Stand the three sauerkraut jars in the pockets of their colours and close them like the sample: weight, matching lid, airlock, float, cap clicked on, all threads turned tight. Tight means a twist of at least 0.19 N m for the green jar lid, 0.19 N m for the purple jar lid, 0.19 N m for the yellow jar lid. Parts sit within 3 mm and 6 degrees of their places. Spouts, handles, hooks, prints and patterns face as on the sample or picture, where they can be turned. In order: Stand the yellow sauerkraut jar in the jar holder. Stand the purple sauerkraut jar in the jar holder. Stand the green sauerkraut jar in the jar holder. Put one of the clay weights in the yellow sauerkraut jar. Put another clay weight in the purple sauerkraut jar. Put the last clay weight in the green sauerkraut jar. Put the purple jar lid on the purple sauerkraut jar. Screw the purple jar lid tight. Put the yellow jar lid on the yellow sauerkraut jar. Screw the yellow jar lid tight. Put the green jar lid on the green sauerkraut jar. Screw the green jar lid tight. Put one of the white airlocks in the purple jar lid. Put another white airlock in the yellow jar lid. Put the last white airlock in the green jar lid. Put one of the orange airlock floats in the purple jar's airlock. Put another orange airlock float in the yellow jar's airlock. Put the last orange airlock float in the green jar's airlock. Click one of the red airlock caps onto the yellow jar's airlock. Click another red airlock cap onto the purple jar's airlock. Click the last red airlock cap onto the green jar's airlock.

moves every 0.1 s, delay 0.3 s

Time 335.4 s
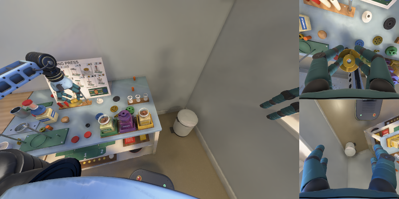C550 R595555283500600500402500521112t519434631i519566631m481566631r481434631e620524215 L388607344500600500591500542024t519520631i519480631m481479631r481521631e377551268 E512550

Lm500532484r500468485 B505491505
B504491505
B504491505
B504492505
B504493504
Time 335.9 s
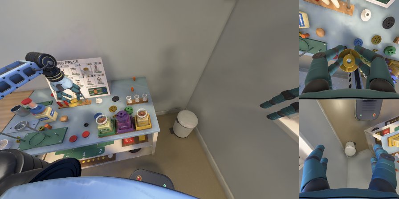C550 R595555283500600500402500521112t519434631i519566631m481566631r481434631e620524215 L388607344500600500591500542024t519520631i519480631m481479631r481521631e377551268 E512550

B503494504
B502495503
B502497502
Lm500533484 B501498501
Lr500468484
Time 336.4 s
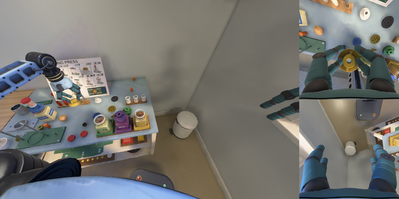C550 R595555283500600500402500521112t519434631i519566631m481566631r481434631e619524215 L388607344500600500591500542024t519520631i519480631m481479631r481521631e376551268 E512550

B500499501
B501498502
B502495503
Lr500467484 B503494503
B504493504
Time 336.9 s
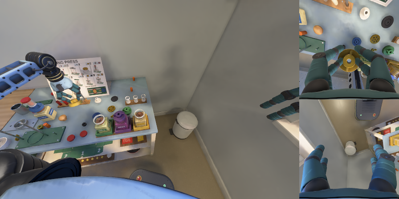C550 R595555283500600500402500521112t519434631i519566631m481566631r481434631e620524215 L388607344500600500591500542024t519520631i519480631m481479631r481521631e376551268 E512550

Lm500533483 B505492505
B505491505
B505491505
B504491505
B504491506
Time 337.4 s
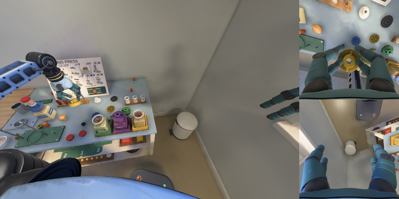C550 R595555283500600500402500521112t519434631i519566631m481566631r481434631e620524215 L388607344500600500591500542024t519520631i519480631m481479631r481521631e377551268 E512550

B504492505
B504493504
Lm500534483 B502495503
B501497502
B501498501
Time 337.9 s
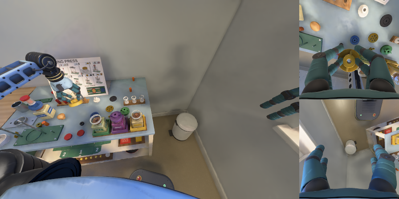C550 R595555283500600500402500521112t519434631i519566631m481566631r481434631e619524215 L388607344500600500591500542024t519520631i519480631m481479631r481521631e376551268 E512550

hold
hold
Lr500466483
hold
hold
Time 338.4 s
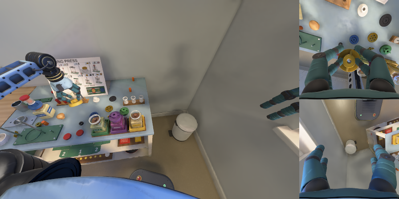C550 R595555283500600500402500521112t519434631i519566631m481566631r481434631e620524215 L388607344500600500591500542024t519520631i519480631m481479631r481521631e376551268 E512550

E504501
E523502
Lm500534482 E554503
E587505
E609506
E611506
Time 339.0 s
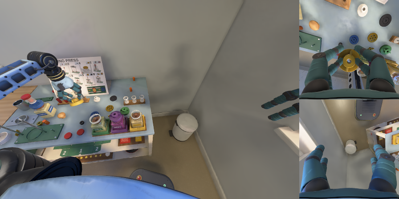C550 R597555279500600500403500525112t519434631i519566631m481566631r481434631e619523209 L394607349500600500592500538024t519520631i519480631m481479631r481521631e378551273 E515550

E593505
E560503
hold
Lm500535482
hold
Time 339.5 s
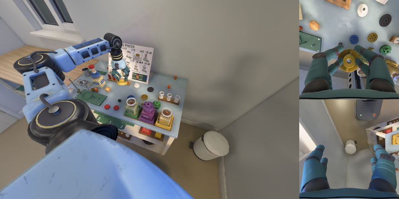C552 R609554224500600500428500569112t519434631i519566631m481566631r481434631e593523153 L465606385500600500599500488024t519520631i519480631m481479631r481521631e415550327 E544552

hold
Lr500465482
hold
L501499498
L506499494502500500500
L513498489503501499500
L523497481506502498500
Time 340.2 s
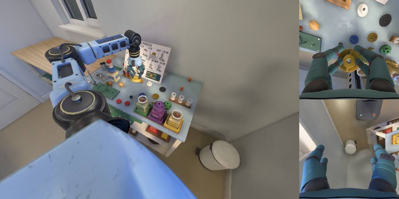C552 R608554217500600500433500574112t519434631i519566631m481566631r481434631e588523147 L476606387500600500598500481024t519520631i519480631m481479631r481521631e422550333 E548552

L533495474508502498500
L542495467510503498500m500535481
L548494463511503497500
L551494460512503497500
L552494459512503496500
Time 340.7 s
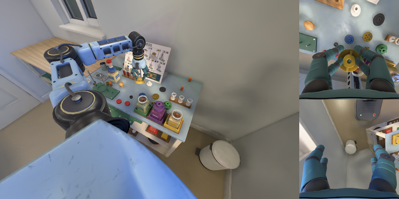C552 R608554217500600500433500574112t519434631i519566631m481566631r481434631e588523147 L486605380501600509598501479024t519520631i519480631m481479631r481521631e422550332 E548552

L553494459512503496500
L553494459511503496500
L552495459511504496500
L552495459512504496500e543502519
L552497459512504496500
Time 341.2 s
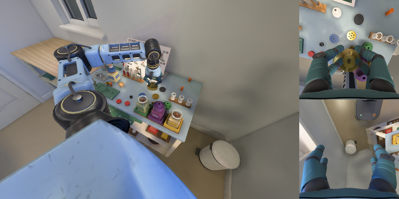C552 R608554217500600500433500574112t519434631i519566631m481566631r481434631e588523147 L506603366506597525597501475024t519520631i519480631m481479631r481521631e426551336 E548552

L551499460513503496500m500536481r500464481
L547504464512503495500
L540510468511503495500
L528514477509503496500
L516516486506502497500
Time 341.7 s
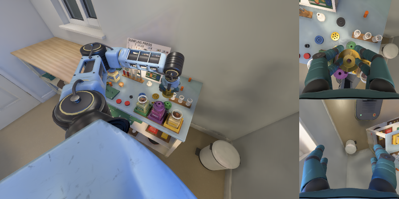C552 R608554217500600500433500574112t519434631i519566631m481566631r481434631e587523147 L530602348512590543596501471024t519520631i519480631m481479631r481521631e449553345 E548552

L506512493504502498500
hold
hold
hold
hold
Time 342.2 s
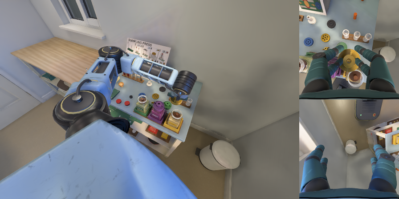C552 R608554217500600500433500574112t519434631i519566631m481566631r481434631e587523147 L538607342517585550595500468024t519520631i519480631m481479631r481521631e458556345 E548552

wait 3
Lm500536480
L498500501
hold
Lr500463481
hold
hold
L499500493m500537480
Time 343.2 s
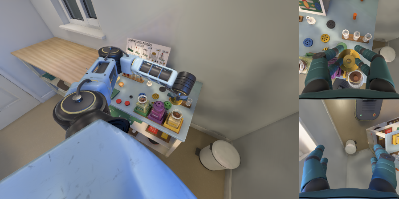C552 R608554217500600500433500574112t519434631i519566631m481566631r481434631e587523147 L537607342517585550595500467024t519520631i519480631m481479631r481521631e458556345 E548552

L499500486
L499501477
L500501471r500463480
L500502467
L500502466
L499504469
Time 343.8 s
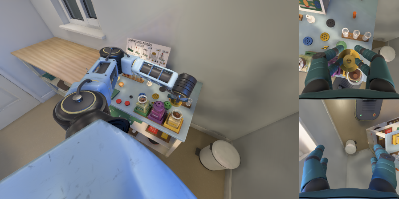C552 R608554217500600500433500574112t519434631i519566631m481566631r481434631e587523147 L537607338517585550595500467024t519520631i519480631m481479631r481521631e461557345 E548552

L499505474
L499508483
L499509490
L499510496
L499510499
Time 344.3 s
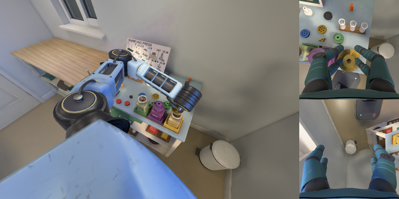C552 R608554217500600500433500574112t519434631i519566631m481566631r481434631e587523147 L538609326517584551595500467024t519520631i519480631m481479631r481521631e467559345 E548552

L499509500
L498508500
L498506500
hold
L499501500
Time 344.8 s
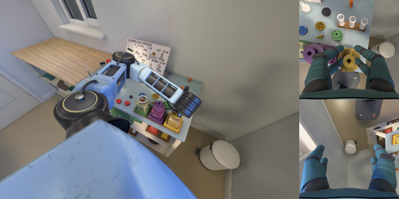C552 R608554217500600500433500574112t519434631i519566631m481566631r481434631e587523147 L538613324517585551595500467024t519520631i519480631m481479631r481521631e469561344 E548552

hold
hold
L498498500t500509500i500491500m500529484r500471484
Lm500527485r500473485
Lm500526486r500474486
Lm500525487r500475487
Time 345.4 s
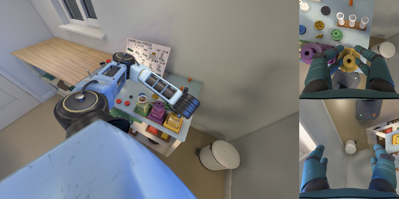C552 R608554217500600500433500574112t519434631i519566631m481566631r481434631e587523147 L538615324517585550595500467024t519520631i519480631m481479631r481521631e469562344 E548552

Lm500523488r500477488
Lm500522489r500478489
Lm500521490r500479490
Lm500520491r500481492
L499499500t500503500i500497500m500516493r500485494
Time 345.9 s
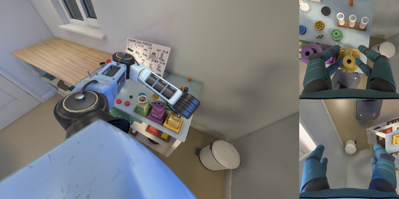C552 R608554217500600500433500574112t519434631i519566631m481566631r481434631e587523147 L538614324517585551595500467041t519529631i519471631m481479630r481521629e469562344 E548552

L499498500m500514494r500486495
L499497499t500505500i500495500m500510496r500491496
L499497499m500507497r500493497
L499497499t500505500i500494500m500503498r500498499
L499497500499500500500i500496500m500500499r500501500
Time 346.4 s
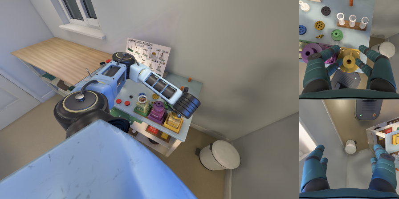C552 R608554217500600500433500574112t519434631i519566631m481566631r481434631e587523147 L538614324517585550595500467045t519531631i519470631m481478629r481521629e469562344 E548552

Lt500505500i500495500m500495501r500505501
L499498500m500493502r500508502
L498499499498500501500t500505500i500495500m500487502r500513502
L498499499497500501500t500503500m500486502r500514502
L499500499494500502500t500503500i500496500m500487501r500513501
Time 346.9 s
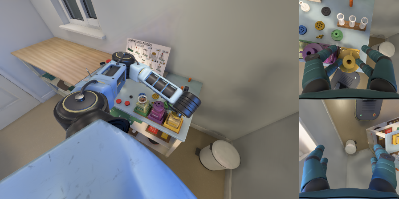C552 R608554217500600500433500574112t519434631i519566631m481566631r481434631e587523147 L538613324517585550595500467059t519538631i519463631m481475629r481525629e469561344 E548552

L499502499491499503500
L498504499486499505500
L498507498482500506500
L498508498479500507500
L498509497478500507500
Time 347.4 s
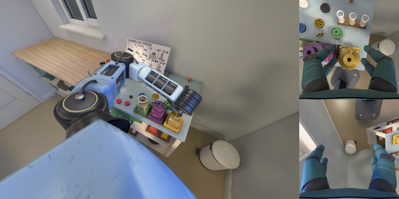C552 R608554217500600500433500574112t519434631i519566631m481566631r481434631e587523147 L538613324515588545595500468068t519542631i519458631m481460631r481541631e468561345 E548552

L498508497478500507500
L498508497479500506500
L498509498482500505500
L499511499487500504500
L499510499492500503500
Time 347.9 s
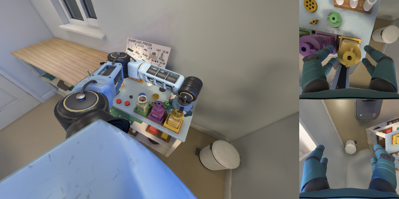C552 R608554217500600500433500574112t519434631i519566631m481566631r481434631e587523147 L537617322505599515595500468069t519543631i519458631m481458631r481542631e464562345 E548552

L499507499
hold
hold
Lt500489500i500511500m500511500r500489500
Lt500493500i500510500m500510500r500490500
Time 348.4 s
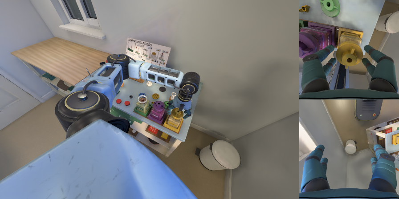C552 R608554217500600500433500574112t519434631i519566631m481566631r481434631e587523147 L537621321500600500595500468069t519543631i519458631m481458631r481542631e464563344 E548552

Lt500497500i500503500m500504500r500497500
Li500505500r500500499
Lt500488498i500516497m500517497r500483497
Lt500478495i500532491m500533491r500467491
Lt500471491i500540484m500542484r500458484
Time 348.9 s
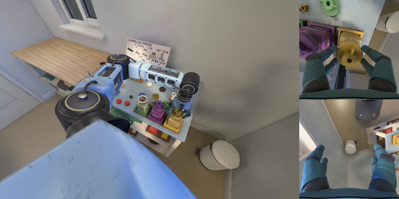C552 R608554217500600500433500574112t519434631i519566631m481566631r481434631e587523147 L537621321500600500595500468056t519537631i519465631m481464631r481537631e464563344 E548552

Lt500473492
hold
Lt499476493i500537486m500538485r500462486
Lt499478494i500535487m500537486r500463487
Li500534488m500536488r500465488
Lt499479495m500535488
hold
L498499500500502499500
L498499500500514499500
L498499500500528499500
L499499499500543500500e501494501
L499499499500553500500
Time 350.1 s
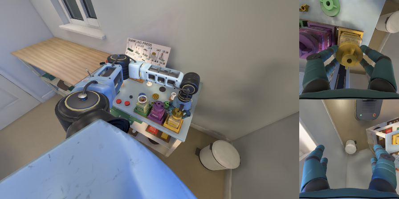C552 R608554217500600500433500574112t519434631i519566631m481566631r481434631e587523147 L537621321500600500594500467049t519533630i519468631m481467631r481534631e464563344 E548552

L499499499500559500500
L499499500500561499500
L498499500500562499500
L498499500500562499500
L499499500500562500500
